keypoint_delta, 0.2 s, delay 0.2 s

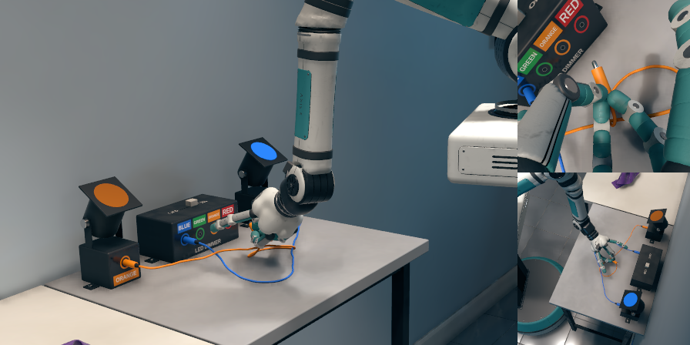R -18 487 1539, -40 57 72, 33 82 -46, 3, tips 0 -7 142, 89 -29 145, 8 7 144, -8 7 144, -89 -29 145. Base. Camera 1399, -1 23 97, 100 3 0

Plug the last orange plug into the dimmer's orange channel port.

R504495531466518460471509469t500500499i501500500m496499498r504499499l500500500 B500500500
